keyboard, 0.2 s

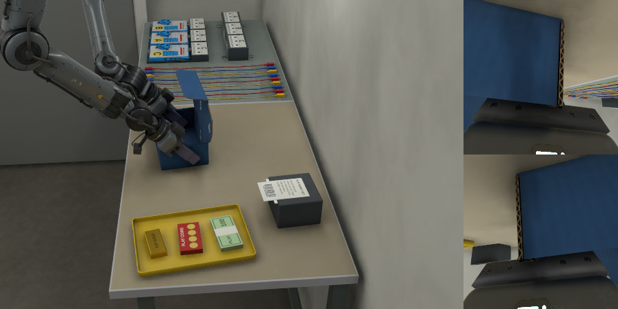R -109 881 1310, 66 73 15, -22 0 97, 13. L -157 884 1514, 65 75 16, -23 -1 97, 14. Base. Camera 913, 0 56 83, 100 0 0

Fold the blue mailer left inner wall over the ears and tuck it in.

R> a1 r7 k1 j3 x9 L> r12 s2 k1 q1 j4 x3
